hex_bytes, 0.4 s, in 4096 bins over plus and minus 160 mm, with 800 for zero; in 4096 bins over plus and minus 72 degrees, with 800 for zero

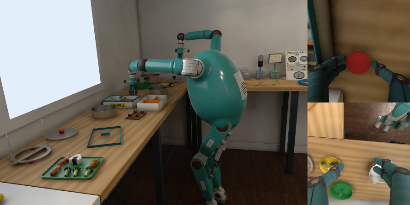R 219 263 2283, -8 100 2, -16 0 -99, 70, tips 0 -44 146, 12 43 147, -12 43 147. L -190 463 2004, -2 100 -1, 29 2 96, 58, tips 0 38 145, 12 -37 146, -12 -37 146. Base. Camera 507, -2 26 97, 100 7 0

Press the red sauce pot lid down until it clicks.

8008008008008008007248008008008008008008008008008047E87507E97EA8009D880079A7FF80086C7FF80086C800800800800
